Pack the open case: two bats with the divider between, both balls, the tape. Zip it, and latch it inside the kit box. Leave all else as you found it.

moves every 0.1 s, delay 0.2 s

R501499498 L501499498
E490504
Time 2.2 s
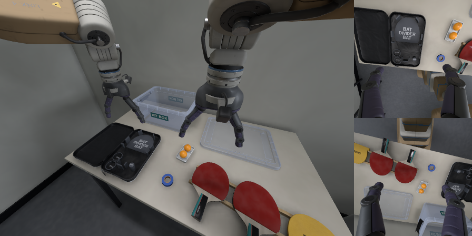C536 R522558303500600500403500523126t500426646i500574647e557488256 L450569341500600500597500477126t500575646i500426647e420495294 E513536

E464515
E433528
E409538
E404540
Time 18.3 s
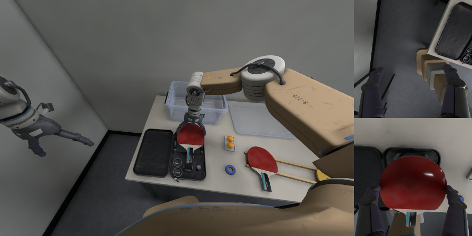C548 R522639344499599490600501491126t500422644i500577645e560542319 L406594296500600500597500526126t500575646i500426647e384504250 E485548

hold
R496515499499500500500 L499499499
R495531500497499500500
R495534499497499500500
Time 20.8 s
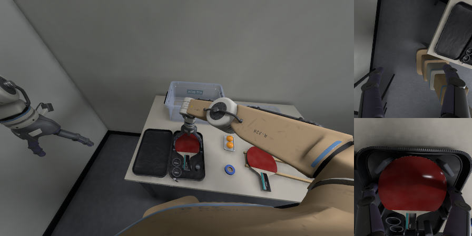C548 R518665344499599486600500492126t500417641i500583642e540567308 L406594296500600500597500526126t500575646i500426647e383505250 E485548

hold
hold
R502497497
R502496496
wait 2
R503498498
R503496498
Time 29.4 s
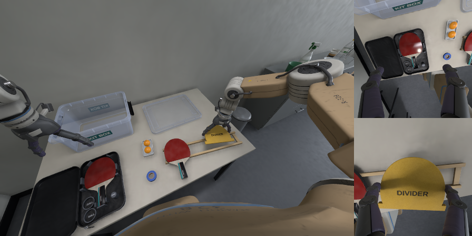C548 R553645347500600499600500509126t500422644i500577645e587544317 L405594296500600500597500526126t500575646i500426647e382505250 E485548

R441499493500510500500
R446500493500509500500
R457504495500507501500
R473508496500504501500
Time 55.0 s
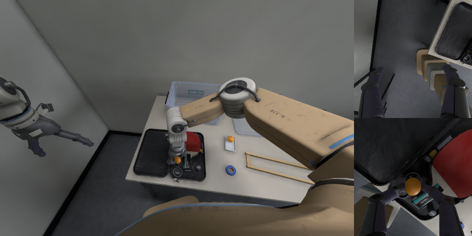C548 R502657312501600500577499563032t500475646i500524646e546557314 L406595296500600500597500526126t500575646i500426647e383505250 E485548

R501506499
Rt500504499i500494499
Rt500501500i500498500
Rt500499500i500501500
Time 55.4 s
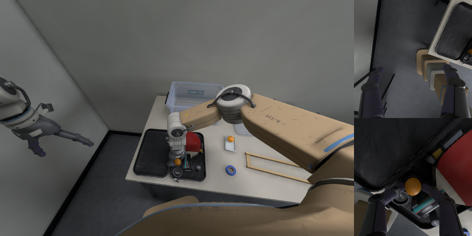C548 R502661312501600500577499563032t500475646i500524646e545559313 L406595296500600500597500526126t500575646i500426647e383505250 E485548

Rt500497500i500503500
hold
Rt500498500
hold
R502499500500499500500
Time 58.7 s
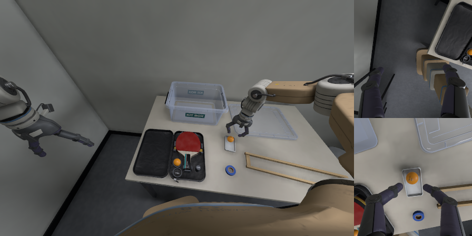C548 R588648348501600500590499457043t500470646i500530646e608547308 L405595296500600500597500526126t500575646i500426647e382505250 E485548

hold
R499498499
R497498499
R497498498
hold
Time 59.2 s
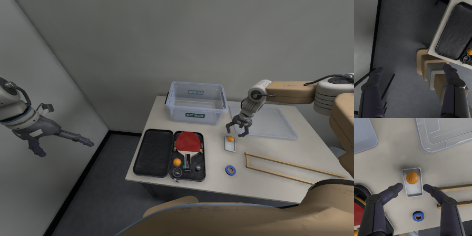C548 R587648349501600500590499457043t500470646i500530646e607547308 L405595296500600500597500526126t500575646i500426647e382505250 E485548

hold
R501512499500500501500
R501525499499500501500
R501525499
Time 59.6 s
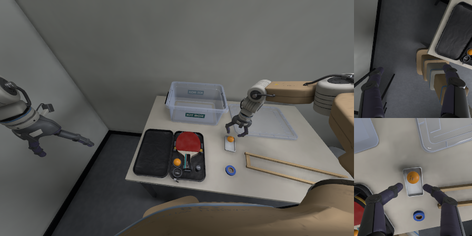C548 R587648349501600501590500457043t500470646i500530646e607549308 L405595296500600500597500526126t500575646i500426647e382505250 E485548

R500520499
R500515499
R499510498
R500505498
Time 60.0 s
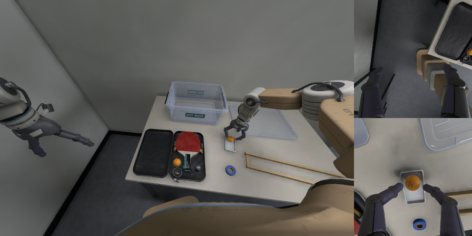C548 R587660349500600499590499457043t500470646i500530646e603555309 L405595296500600500597500526126t500575646i500426647e382505250 E485548

hold
hold
R499498498t500506500i500494500
Rt500501500i500498500
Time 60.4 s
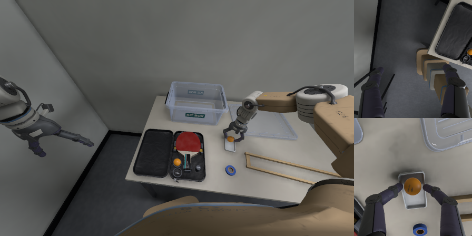C548 R587662349500600499590500457043t500470646i500530646e602556309 L405595296500600500597500526126t500575646i500426647e382505250 E485548

Rt500505499i500493499
Rt500502500i500498500
Rt500505499i500494499
Rt500506499i500492498
Ri500491498
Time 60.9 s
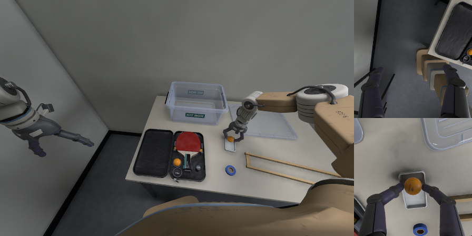C548 R587662348500600500590500457036t500474646i500526646e602556309 L405595296500600500597500526126t500575646i500426647e382505250 E485548

Rt500506499
hold
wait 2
R500490499
R499480499
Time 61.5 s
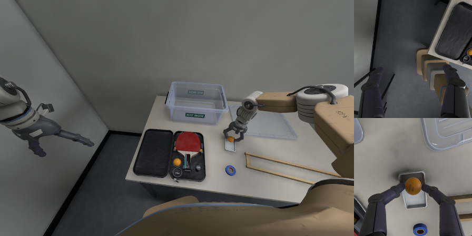C548 R587662348500600500590500457033t500475646i500525646e602556309 L405595296500600500597500526126t500575646i500426647e382505250 E485548

R497466497
R492458493e511474498
R478467486e505480499
R464482478e496491503
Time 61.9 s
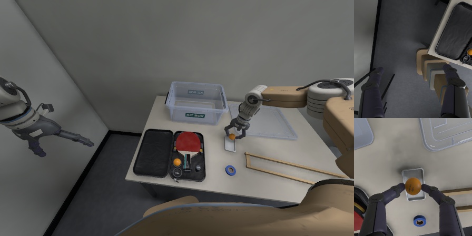C548 R584647347500600500590500457033t500475646i500525646e607547308 L405594296500600500597500526126t500575646i500426647e382505250 E485548

R453492472
R448497469
R446498467
R446498467
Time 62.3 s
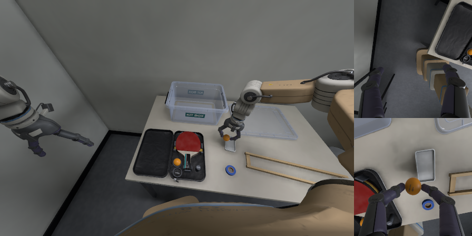C548 R567644337501600500590500457033t500475646i500525646e604546310 L405594296500600500597500526126t500575646i500426647e382505250 E485548

R445498466
R447499468
R446499468e454507512
R446499467e449505510
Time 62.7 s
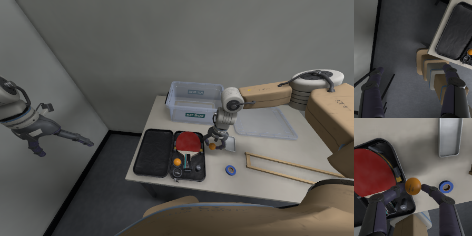C548 R544644323501600500590500457033t500475646i500525646e590549316 L405594296500600500597500526126t500575646i500426647e382505250 E485548

R446498467e443499507
R446498467e440499502
R446498468e442501497
R449500468
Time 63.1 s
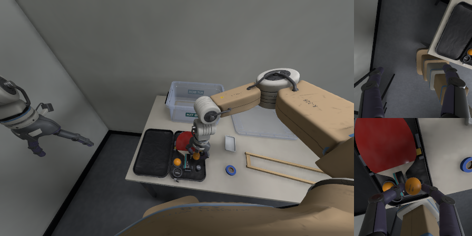C548 R520644309501600500590499457033t500475646i500525646e566550319 L405594296500600500597500526126t500575646i500426647e383505250 E485548

R462504476
R475508483
R489506492
hold
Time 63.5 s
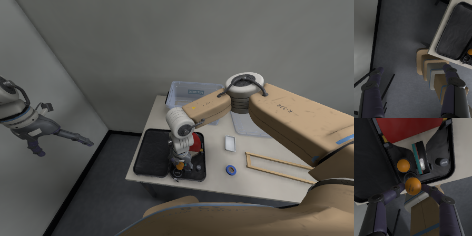C548 R503646299501600500590499457033t500475646i500525646e547553315 L406594296500600500597500526126t500575646i500426647e383505250 E485548

R501500499
hold
hold
hold
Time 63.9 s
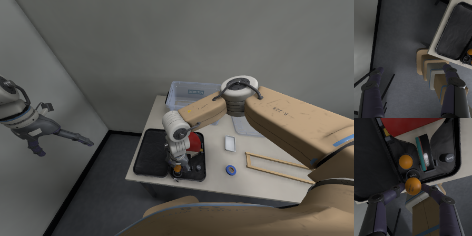C548 R502647298500600500590499457033t500475646i500525646e546553315 L406594296500600500597500526126t500575646i500426647e383505250 E485548

R503499500
R504499500
R503499500
hold
hold
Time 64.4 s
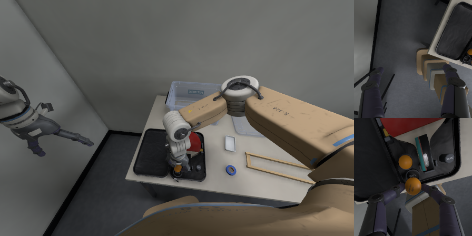C548 R503647299500600500590500457033t500475646i500525646e547553315 L406594296500600500597500526126t500575646i500426647e383505250 E485548

R501512499
R501524500
R501526500
R501521499
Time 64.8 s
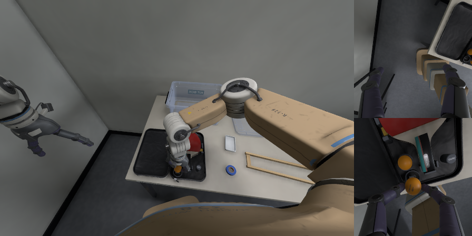C548 R503652299501600499590499457033t500475646i500525646e546557314 L406594296500600500597500526126t500575646i500426647e383505250 E485548

R501516499501500501500
R501512499
R501506499
Rt500504499i500495499
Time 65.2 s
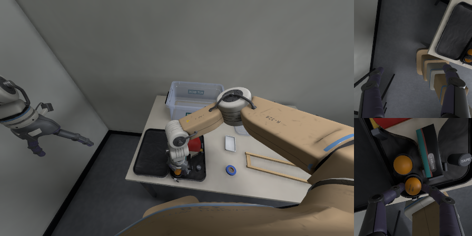C548 R503660299500600500590500457033t500475646i500525646e546562312 L406594296500600500597500526126t500575646i500426647e383505250 E485548

Rt500501500i500498500
Rt500499500i500501500
Rt500497500i500503500
Rt500497500i500503500
hold
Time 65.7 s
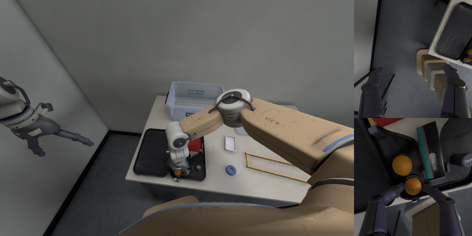C548 R502661299500600500590500457036t500474646i500526647e546562312 L406594296500600500597500526126t500575646i500426647e383505250 E485548

Rt500498500
hold
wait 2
R501484500
R503468500
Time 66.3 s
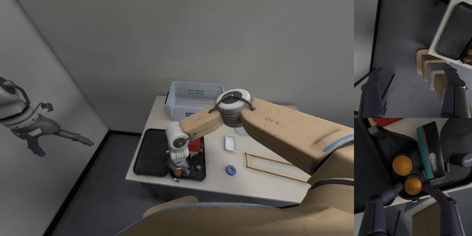C548 R502661299500600500590500457041t500471646i500528647e546562312 L406594296500600500597500526126t500575646i500426647e383505250 E485548

R510463500
R519465499500501500500t500495500i500506500e514473510
R535476500500503499500t500487500i500514500e527479511
R549490501499504499500e542489510
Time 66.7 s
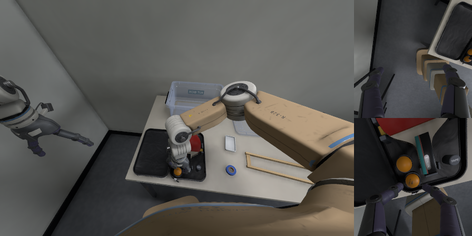C548 R506647299499600501590501456043t500470646i500529647e550553316 L406594296500600500597500526126t500575646i500426647e383505250 E485548

R558497502499504500500
R561499502500504500500
R560499501500504499500
R561499501500504499500
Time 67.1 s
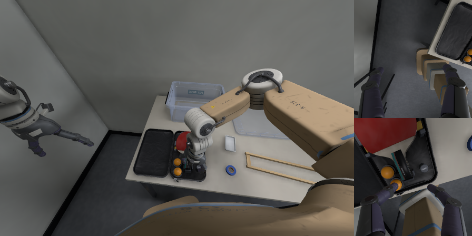C548 R526645300499600500588501452066t500458646i500541647e572550319 L406594296500600500597500526126t500575646i500426647e383505250 E485548

R559499502500504500500
R559500502499504500500
R559500502500504499500
R557500501500504499500e555491467
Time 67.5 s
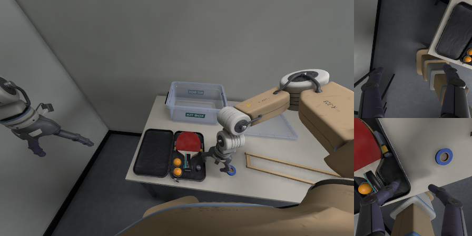C548 R552645301499600500584501447067t500458646i500542647e600549312 L405594296500600500597500526126t500575646i500426647e382505250 E485548

R545505500500504499500
R529509500
R514506500
hold
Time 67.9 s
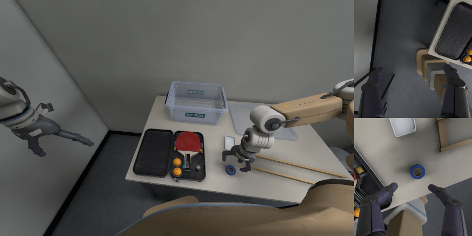C548 R573646302500600500581500442067t500458646i500542647e618547300 L405594296500600500597500526126t500575646i500426647e382505250 E485548

hold
hold
hold
R500499499
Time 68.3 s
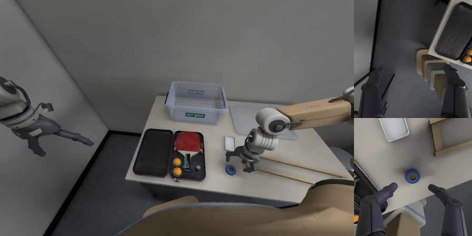C548 R575648302500600500581500442067t500458646i500542647e619547299 L405594296500600500597500526126t500575646i500426647e382505250 E485548

R499509499
R499525499
R499533500
R499531500
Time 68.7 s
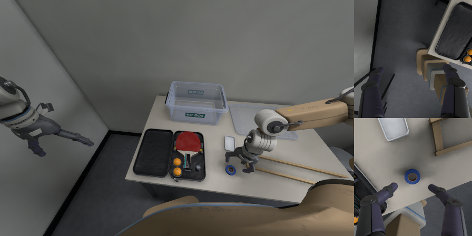C548 R575655302501600500581499442067t500458646i500542647e618550300 L405594296500600500597500526126t500575646i500426647e382505250 E485548

R499524499
R500517498
R500510498
R500504499
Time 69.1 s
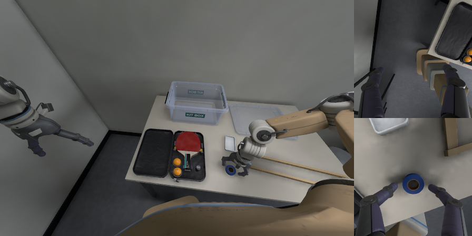C548 R574664302501600500581499442067t500458646i500542647e614557301 L405594296500600500597500526126t500575646i500426647e382505250 E485548

hold
hold
Rt500506500i500494500
Rt500512500i500488500
Rt500512500i500488500
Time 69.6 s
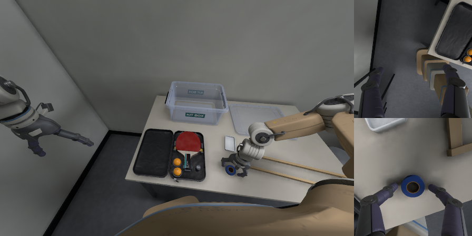C548 R575666302501600500581500442066t500459646i500541647e614557301 L405594296500600500597500526126t500575646i500426647e382505250 E485548

Rt500503500i500497500
Rt500503499i500494499
Rt500507498i500489498
Rt500509498i500486497
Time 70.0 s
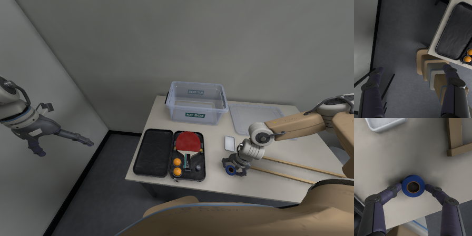C548 R575666302500600500581500442049t500468646i500533647e614557301 L405594296500600500597500526126t500575646i500426647e382505250 E485548

hold
Rt500510498i500486497
hold
hold
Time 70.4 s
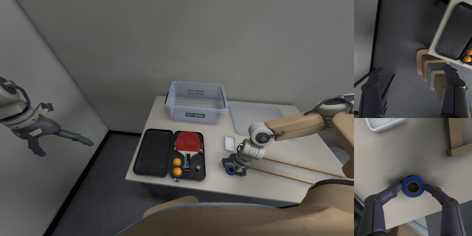C548 R574666302500600500581500442047t500468646i500532646e614557301 L405594296500600500597500526126t500575646i500426647e382505250 E485548

hold
hold
R498498499
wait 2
R500499499
hold
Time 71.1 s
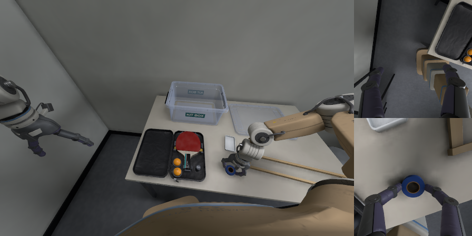C548 R574666302500600500581500442047t500469646i500532646e614557301 L405594296500600500597500526126t500575646i500426647e382505250 E485548

R500498499
R500490499
R500480499
R500466499
R497456499500502500500e506475501
R487459499500508500500
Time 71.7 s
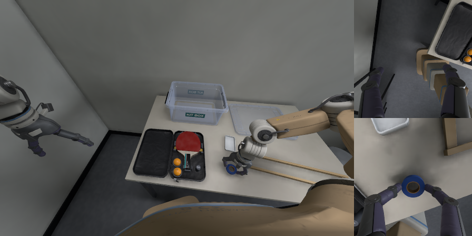C548 R574658302500600500581500442047t500469646i500532646e616553300 L405594296500600500597500526126t500575646i500426647e382505250 E485548

R475470499499516500500
R462483500499525500500
R452492500499532499500
R448497500499535499500
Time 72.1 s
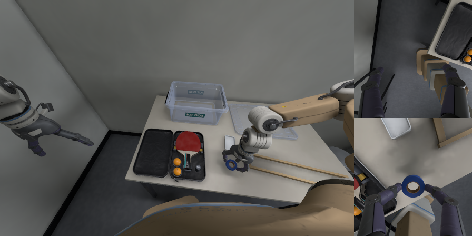C548 R561644302500600500562500421047t500469646i500532646e610547307 L405594296500600500597500526126t500575646i500426647e382505251 E485548

R446498500500537500500
R447499499500536500500e443505517
R449500499500535500500e446504512
R461504500500527501500
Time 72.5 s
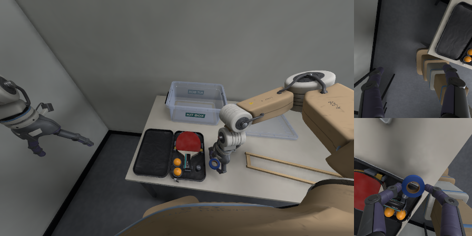C548 R541644303501600499519499402047t500469646i500532646e585550317 L405594296500600500597500526126t500575646i500426647e382505250 E485548

R475508499500517501500
R488506499501509501500
R497502499
hold
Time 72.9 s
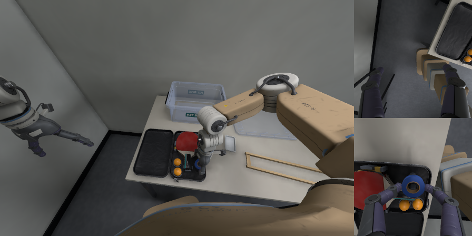C548 R529647303500600500490500400047t500469646i500532646e573553318 L405595296500600500597500526126t500575646i500426647e383505250 E485548

hold
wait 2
R501499500
R502499500
hold
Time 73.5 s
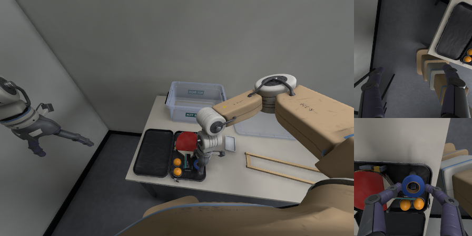C548 R529648303500600500490500401047t500469646i500532646e574554318 L405594296500600500597500526126t500575646i500426647e383505250 E485548

hold
hold
R502512499499500499500
R502524499499499498500
